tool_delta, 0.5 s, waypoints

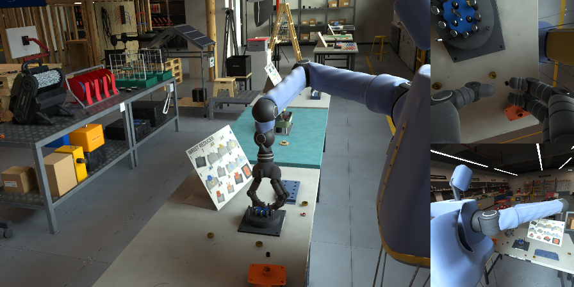R 161 727 1304, 2 97 -23, 83 -14 -55, 21, tips 0 -23 159, 15 20 160, -15 20 160. Base. Camera 871, -2 33 94, 100 5 0

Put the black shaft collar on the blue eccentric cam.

R426528602515520491499t500502500i500500500m500500500
